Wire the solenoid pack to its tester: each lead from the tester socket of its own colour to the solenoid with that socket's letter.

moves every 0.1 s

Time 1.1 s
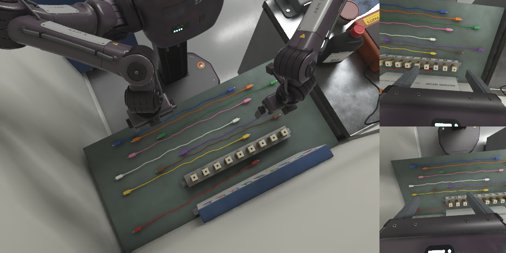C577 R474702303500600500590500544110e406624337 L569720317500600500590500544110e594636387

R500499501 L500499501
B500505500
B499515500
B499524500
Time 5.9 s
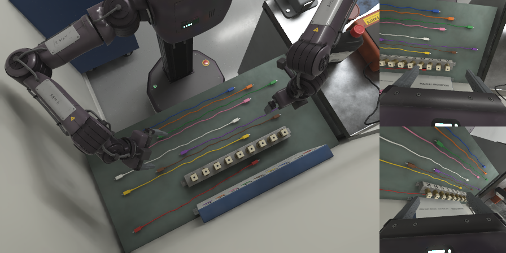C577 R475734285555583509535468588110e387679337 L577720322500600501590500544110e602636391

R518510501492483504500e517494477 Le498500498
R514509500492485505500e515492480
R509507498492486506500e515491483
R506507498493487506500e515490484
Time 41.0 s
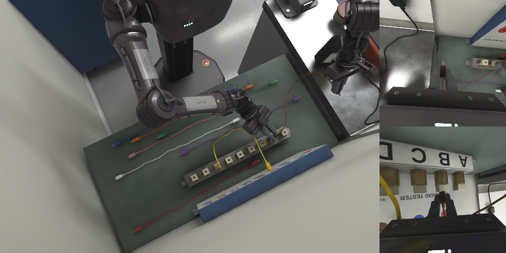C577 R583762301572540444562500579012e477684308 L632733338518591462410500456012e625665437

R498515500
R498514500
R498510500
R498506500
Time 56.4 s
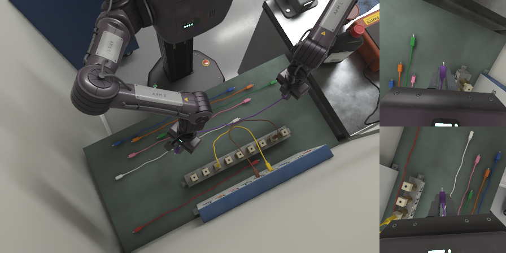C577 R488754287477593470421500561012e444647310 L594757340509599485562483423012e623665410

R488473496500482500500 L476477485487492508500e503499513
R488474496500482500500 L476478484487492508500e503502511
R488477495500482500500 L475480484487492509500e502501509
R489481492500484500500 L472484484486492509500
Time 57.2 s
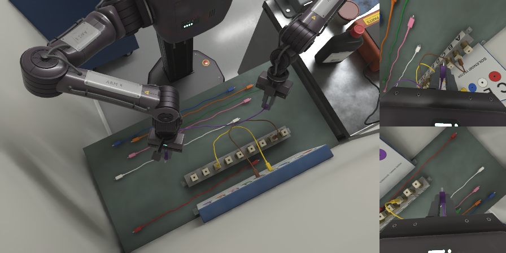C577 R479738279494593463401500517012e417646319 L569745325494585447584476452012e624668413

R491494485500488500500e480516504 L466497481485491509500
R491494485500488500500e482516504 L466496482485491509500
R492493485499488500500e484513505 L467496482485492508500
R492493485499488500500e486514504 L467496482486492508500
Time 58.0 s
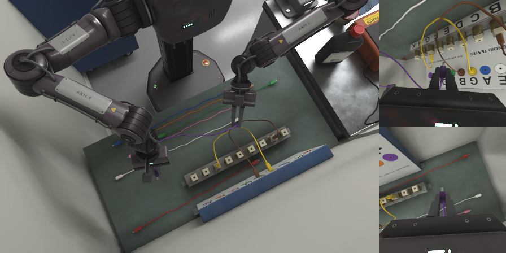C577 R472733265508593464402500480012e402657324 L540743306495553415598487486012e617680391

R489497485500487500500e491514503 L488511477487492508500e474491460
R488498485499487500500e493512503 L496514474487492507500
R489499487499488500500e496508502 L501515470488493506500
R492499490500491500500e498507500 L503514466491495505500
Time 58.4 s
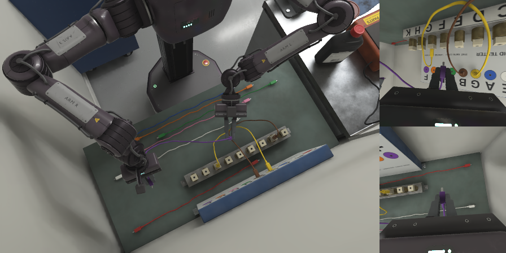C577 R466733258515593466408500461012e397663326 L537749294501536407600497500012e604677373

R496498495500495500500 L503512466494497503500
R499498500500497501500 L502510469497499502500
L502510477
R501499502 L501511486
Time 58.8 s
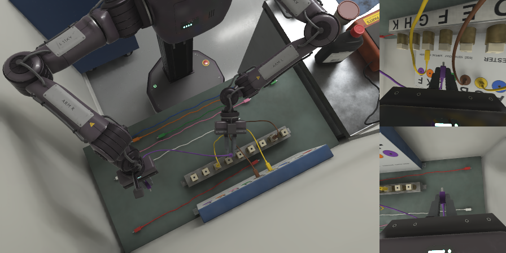C577 R465733256516593467410500456012e397664326 L537754280502531405600500503012e599684369

L500509494
L500506499
hold
hold
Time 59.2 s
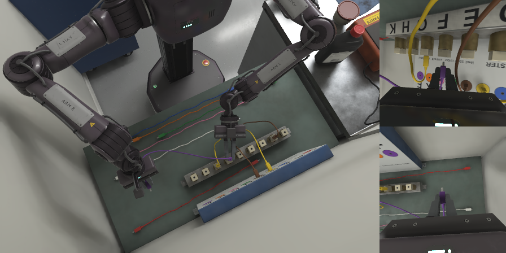C577 R465733256516593467410500456012e397664326 L537757278502531405600500502012e597686368

hold
L501499501
hold
R501498502
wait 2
R501499502
hold
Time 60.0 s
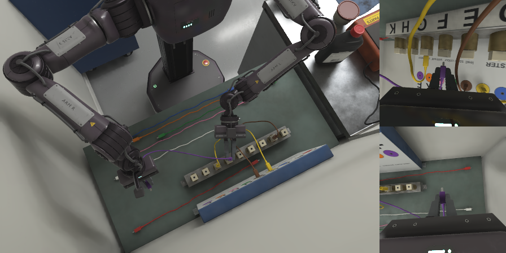C577 R466733256516593467410500456012e397664326 L537757278502531405600500502012e597686368

hold
L500502501
L500505501
L501507501e499510501
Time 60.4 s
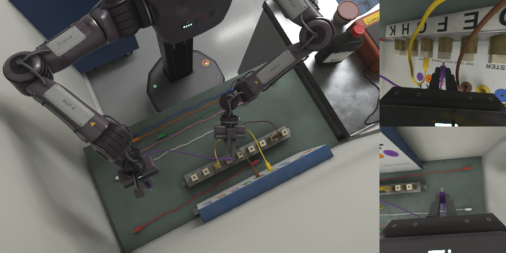C577 R466733256516593467410500456012e397664326 L537759278502531405600500502012e597687368

L501506501e501513503
L501506502e500512502
L501505502e500510502
L500504502e499508500
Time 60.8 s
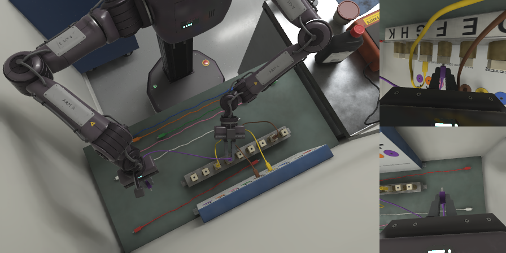C577 R466733256516593467410500456012e397664326 L538761278502530405600500502012e597691369

L500503501e499505500
hold
hold
L500508502
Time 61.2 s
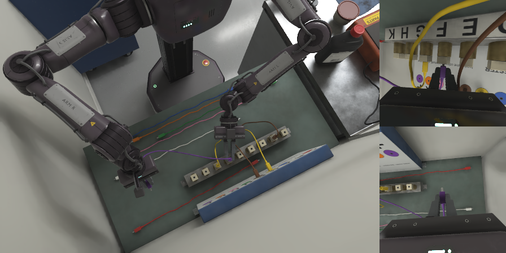C577 R466733256516593467410500456012e397664326 L538761278502530405600500503012e597692369

L499513503e498513502
L499515503e499516504
L499515503e498515502
Le500514504
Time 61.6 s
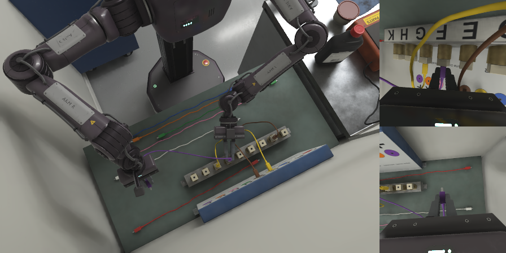C577 R466732257516593466410500456012e398664326 L538762278503527404600500503012e596695369

L499514503
L499510503e504509506
L499506503e506509508
L499504503
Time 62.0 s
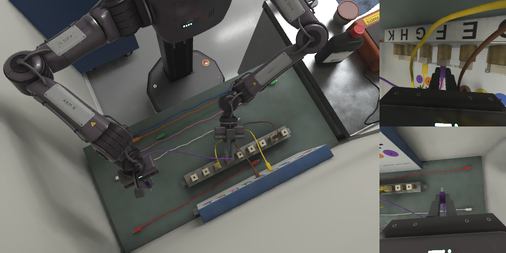C577 R466733256516593467410500456012e398664326 L538762278503529404600500503012e598698371

L499502503
L499500503
L499499503
hold
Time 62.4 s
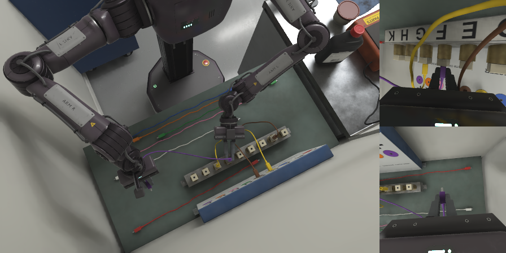C577 R466733256516593467410500456012e397664326 L537762278502530405600500503012e599698372

hold
L499499503500500500514
hold
hold
hold
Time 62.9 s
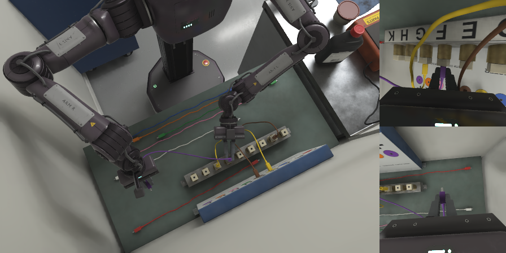C577 R466733256516593467410500456012e397664326 L537762278503530405600500503012e598698372

hold
hold
L501498503
L501497507
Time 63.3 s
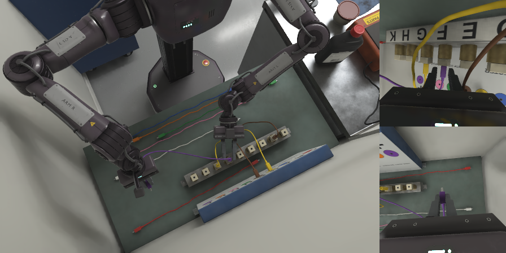C577 R465733256516593467410500456012e397664326 L537762279502530405600500503026e599698372

L500495515
L500491526500500500500
L499488533502501499500e513497511
R501499502 L499486533504502498500e517497516
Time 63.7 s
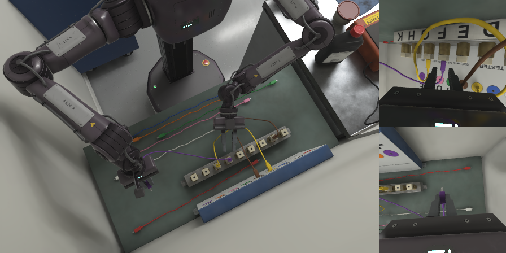C577 R465733256516593467410500456012e397664326 L537759289502532405600499502026e603696375

R505499504 L499486527506504497500e520494520
R509499506 L499486518510507496500e523492524
R514499508 L498487511512508495500e522495527
R518499510 L499487508513508494500e516502523
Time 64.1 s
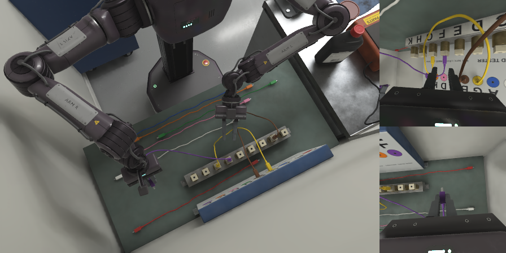C577 R469733258516593467410500456012e399663325 L536753297496544411600494493026e612692384

R521499511 L500487508513508494500
R522499512 L502488509514509493500
R523499513 L502488509515509493500
R523499513 L504487510515509493500
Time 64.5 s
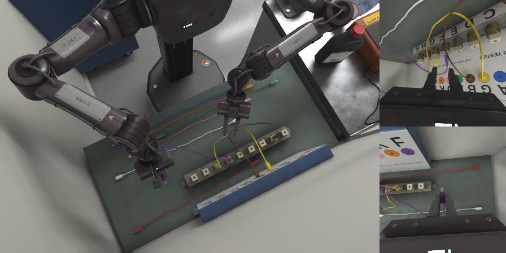C577 R479733263516593467410500456012e403660322 L536747300490562422597488478026e614694388

R523499512 L507489512515509493500
R523499512 L513492515515508492500
R522500510 L520495520515508492500
R522502505e519492490 L526498525515509493500
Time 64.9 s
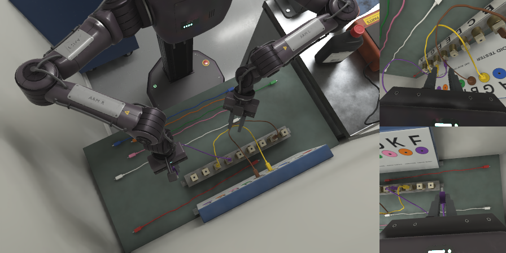C577 R489733267516593467410500456012e410658318 L542743306489579439591484462026e614687386

R522504500500500499500e521492490 L530499527515509494500
R522506495 L532500527515509493500e509480512
R521508491e514499492 L532499526515509493500e507472511
R520508489 L532499526514509493500e504469510
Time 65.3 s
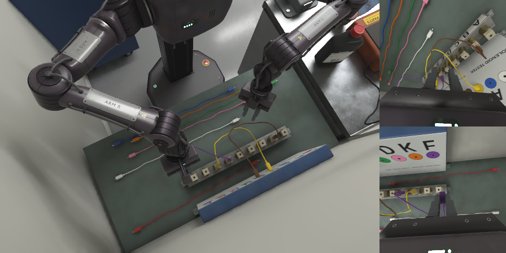C577 R498736265517593467410501456012e419655314 L556743318491591460583485447026e618678392

R519509487 L532499526514509493500e503468511
R519512485 L532499527515509494500e500470508
R517514483 L532499527515508494500e499474507
R514512480 L533500527514508493500e497475505
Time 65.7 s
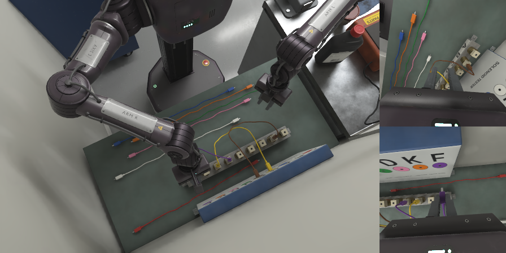C577 R507741257517593467410501456012e429656309 L570743329496598482574491434026e619665398

R511510480 L533504528514509493500e495475504
R508505484 L532508528514508494500e494477502
R505501490 L529510525512507494500e494480500
R502499496 L522509518508505496500e495487498
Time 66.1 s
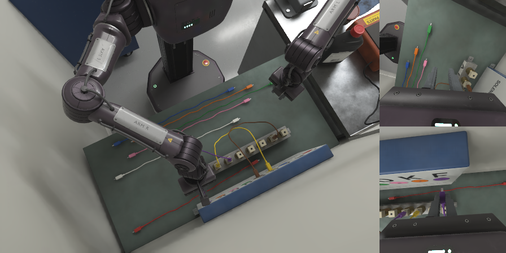C577 R510744250517593467410501456012e436658307 L584746340504600501565498424026e617655400

R501499499 L513506512505503497500e496491497
L505502506e497495497
L501500502e498498497
hold
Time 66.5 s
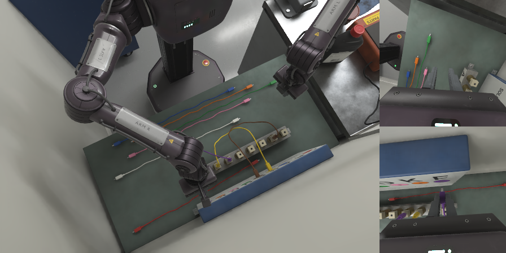C577 R511745249517593467410501456012e436658307 L588748343507600506563500422026e616652400

hold
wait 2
R498500501
L500500501
hold
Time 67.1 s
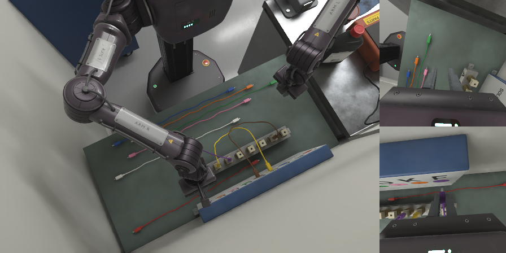C577 R510745249517593467410501456012e436658307 L588748343507600506563500422026e616652400

hold
R502497497
R504496493
R505498493
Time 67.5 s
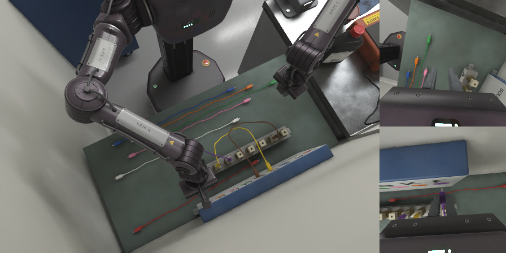C577 R511744248517593467410501456012e438658307 L588748343507600506563500422026e616652400

R504499495
R502499496
R502499496499500500500
hold
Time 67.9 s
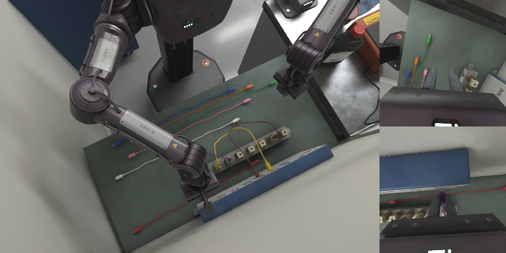C577 R512744246516593467410500456012e440658306 L588748343507600506563500422026e616652400

R501499497
hold
hold
R503499494
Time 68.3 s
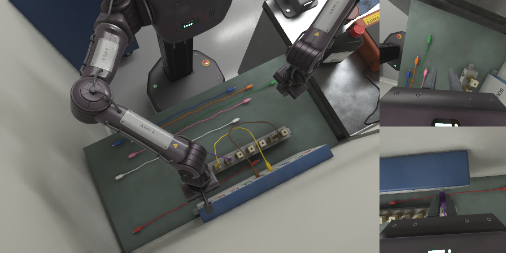C577 R513744245516593467410500456012e440658306 L588748343507600506563500422026e616652400

R506500489
R507500487
R506500488
hold
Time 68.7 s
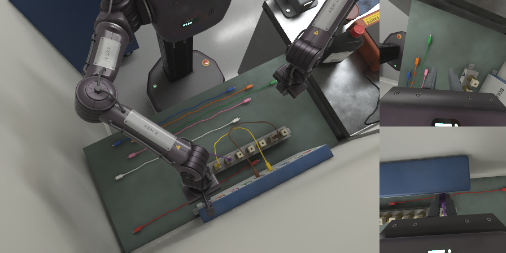C577 R513744244516593468410500456012e443659306 L588748344507600505563500422026e616652399

R505500490
R503500493
R501500497
R501500499 L500500500
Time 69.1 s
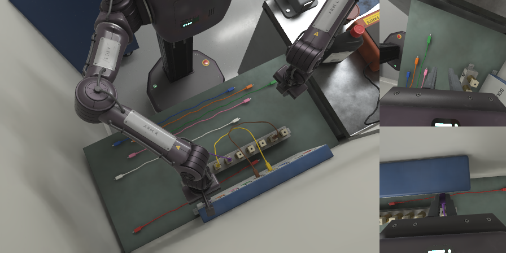C577 R513744244516593467410500456012e443659306 L588748343507600506563500422026e616652399

R500500500
R500500501
R500500502
hold
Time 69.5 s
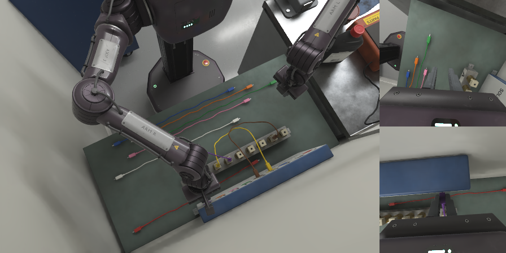C577 R513744244516593466410500456012e441659306 L588748343507600506563500422026e616652400

hold
R500500502500500500514
hold
hold
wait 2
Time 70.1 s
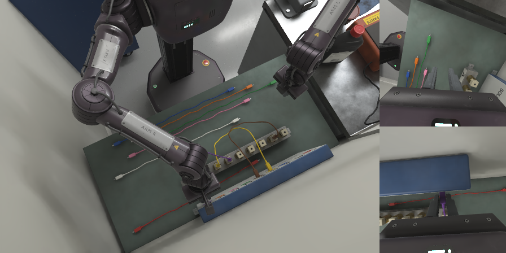C577 R513744244516593466410500456023e441659306 L588748343507600506563500422026e616652400

hold
R499497502 L497499500
R498493503 L493499498
R496485506 L486498495501501499500
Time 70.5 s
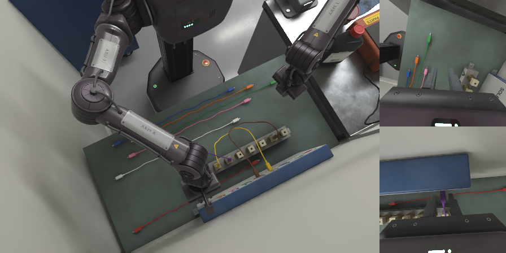C577 R513743245516593466410500456026e440658306 L587748342507600506563500422026e616652399

R492477511500501500500 L479496491501502498500e482488475
R486476516500505500500 L474495488502503497500e476484470
R478480519500509500500 L472495487502503497500e475489469
R472489522500513500500 L470495487502503497500e473490470
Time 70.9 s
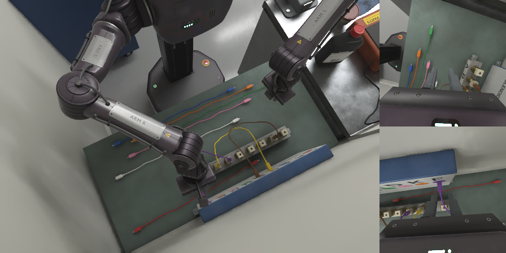C577 R507734251514593465407500463026e433654309 L576746337511599508560500420026e607647387

R468498524500516500500 L470495487502503497500e468487472
R465503524499518501500 L471495486501502497500e469491474
R464504524499519501500 L472495487501502497500e471497475
R465504525500519501500 L472496487502503497500e468496476
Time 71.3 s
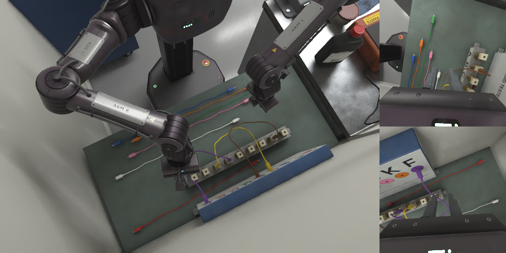C577 R492734261504592461401500488026e422654312 L563744331516598510557499418026e594643376

R466504525500518500500 L472496487502503497500e462492479
R466504525500518500500 L473498488502503497500e464495481
R465505523499519501500e487497508 L475503489501503498500e469503481
R466508518499519501500e491496507 L479511491501503498500
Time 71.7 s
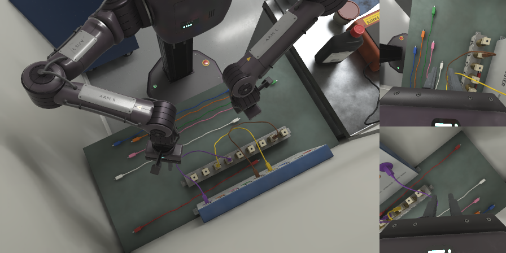C577 R477737271493592461401500517026e413655316 L551744325521597513553499415026e579641368

R467513511500518501500e490503505 L484519493502502497500
R466518504500518501500e490509503 L486524493502502497500
R466522498500519501500e492511501 L486527493502503497500
R466523495499519500500e493512501 L488528495501503497500
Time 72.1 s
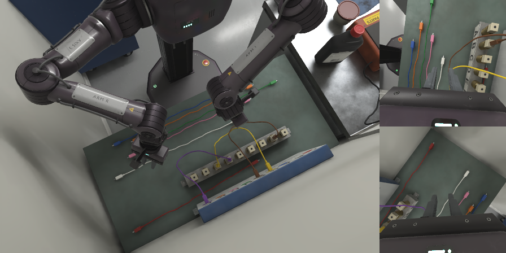C577 R462745273482592464410499544026e409658318 L544754321526595515549500413026e567648360

R466523495499519500500e494511501 L492529498501503497500e482526486
R467523496499518501500 L498528501501503497500
R467523496499518501500 L504529503502503497500
R468524495499518500500 L507525504501502498500
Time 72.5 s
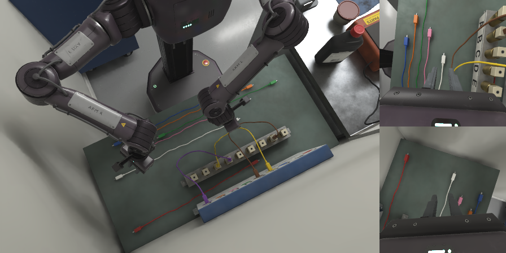C577 R446755270472591470426500567026e405663319 L542767321532593516546500411026e561658355

R469526495500518500500 L507519505501502498500
R473527495499518501500 L506512504
R479529495499517501500 L503506502
R486526496499514500500
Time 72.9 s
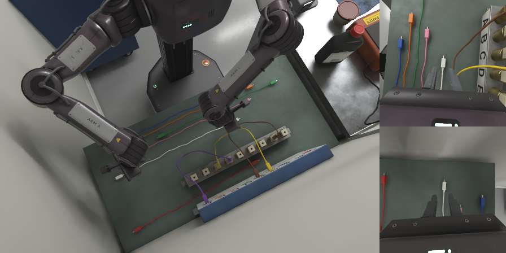C577 R434768267464591478447500585026e406668317 L544774322534593517544500410026e560662354

R491518497499510500500
R496510499499506500500 L500499502
R499503501
hold
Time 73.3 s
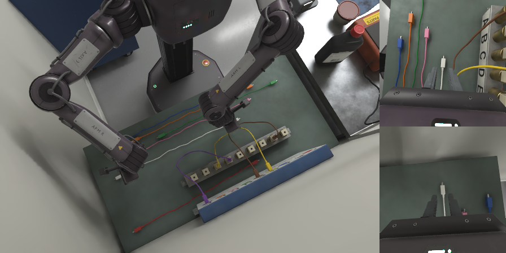C577 R432774266462591481456500590026e409670316 L544774322534593517544500410026e560662354

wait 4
R501498501 L501499502
hold
hold
hold
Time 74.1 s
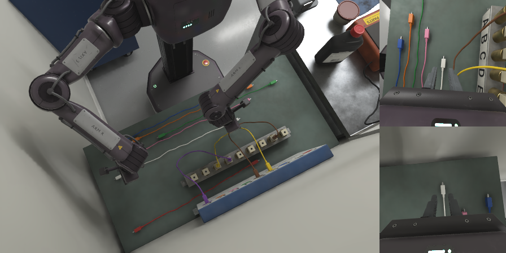C577 R432774266462591481456500590026e409670316 L545774322534593517544500410026e561662354

R499505500e503506497 L503505502
R496512499e501512498 L505512503e503512498
R493518498e500516499 L507519504e506521497
R492521497e501516498 L508523505
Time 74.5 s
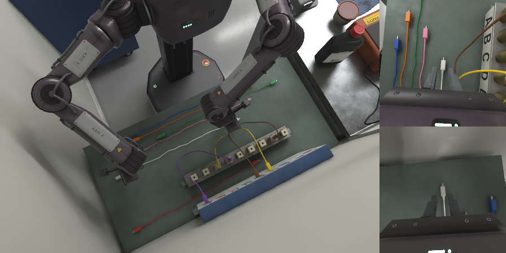C577 R431778265462591481456500590026e408674315 L546777322533593517544500410026e562667353

R492519497e502512498 L508521505
R494515498e502511498 L506516505e504516499
R496509500500500500500e501509500 L504510504e506515500
R498505501e502508500 L503506503e504511500
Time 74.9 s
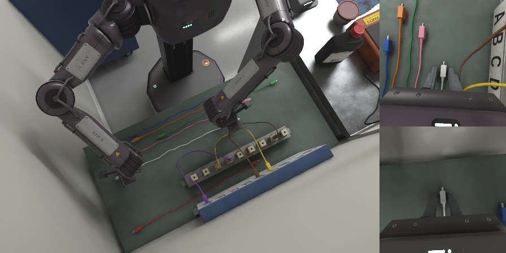C577 R427786264462591481456500590026e408679315 L549786324533593517544500410026e565673353

Le501507500
hold
hold
hold
R499502500500500500474 L501502501500500500474
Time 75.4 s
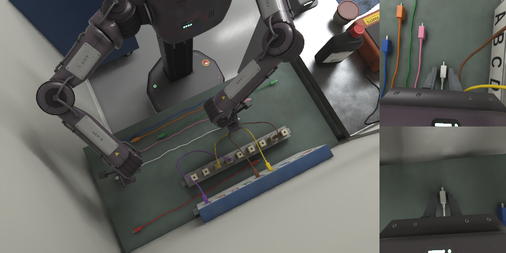C577 R427786264462591482456500590026e408680316 L549786324533593516544500410026e566675353

hold
hold
hold
hold
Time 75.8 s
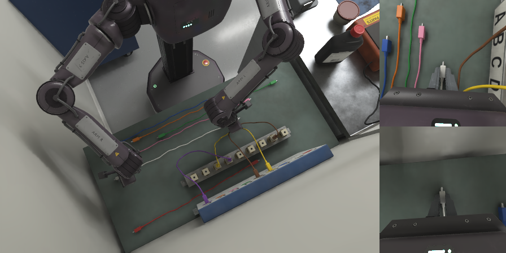C577 R427786264462591482456500590012e408680316 L549786324533593516544500410012e566675353

hold
R499501501 L501501501
R500496502 L500496501
R502489502 L498488500
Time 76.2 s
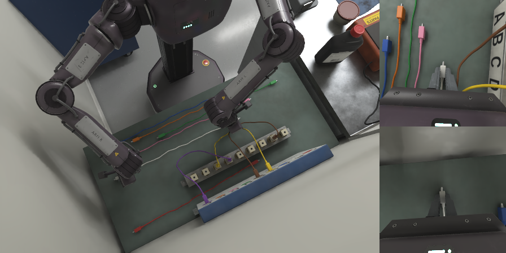C577 R427785264462591482456500590012e407680316 L549785323533593517544500410012e566674353

R507476504 L496476499500501500500
R511467507499501498500 L496468500500502500500
R516466509499503495500e494487506 L500465501500506500500
R521469510499505492500 L506466503500510500500
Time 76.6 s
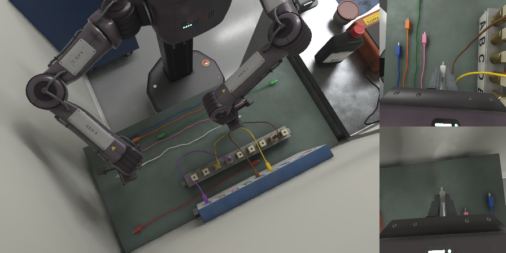C577 R433772266467592481459503591012e404676318 L548772323534593514538500407012e567666355

R527473511498507489500 L512469503500513500500
R530476512498509486500 L517472504500516500500e508466512
R532476513498509485500 L519471505500517500500e505461515
R533476513498509484500 L518471507500517500500
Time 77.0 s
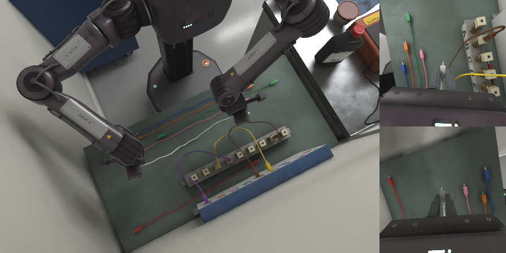C577 R446762271484597481473514595012e399674322 L555759324537593506514500401012e572651360

R533476513498509484500 L518472507500518500500
R533476513497509484500 L519472506500518500500
R533477512497509484500 L519472505500517500500
R532477512498509484500 L518473505500517500500
